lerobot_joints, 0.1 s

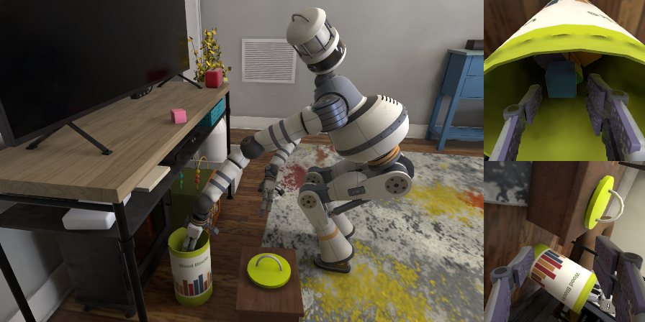R joints 76 18 85 64 -36 -28 -47, 336 91 242, -10 87 -48, -38 41 83, 70. L joints 105 1 -60 51 118 -44 -69, 544 419 237, 31 1 -95, -13 99 -3, 52. Torso joints 145. Camera 39 1196 1046, 31 -85 -43, -94 -34 0
{"right_j1.pos": 76.1, "right_j2.pos": 17.8, "right_j3.pos": 85.2, "right_j4.pos": 63.7, "right_j5.pos": -36.0, "right_j6.pos": -27.9, "right_j7.pos": -46.7, "right_grip.pos": 58, "left_j1.pos": 104.7, "left_j2.pos": 0.5, "left_j3.pos": -59.9, "left_j4.pos": 51.5, "left_j5.pos": 117.6, "left_j6.pos": -44.0, "left_j7.pos": -68.8, "left_grip.pos": 44, "t1.pos": 144.6}

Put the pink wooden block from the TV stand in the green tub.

{"right_j1.pos": 76.2, "right_j2.pos": 17.8, "right_j3.pos": 85.2, "right_j4.pos": 63.8, "right_j5.pos": -36.1, "right_j6.pos": -27.7, "right_j7.pos": -46.6, "right_grip.pos": 58, "left_j1.pos": 111.6, "left_j2.pos": -3.6, "left_j3.pos": -63.2, "left_j4.pos": 64.0, "left_j5.pos": 113.0, "left_j6.pos": -52.6, "left_j7.pos": -72.5, "left_grip.pos": 44, "t1.pos": 144.5}
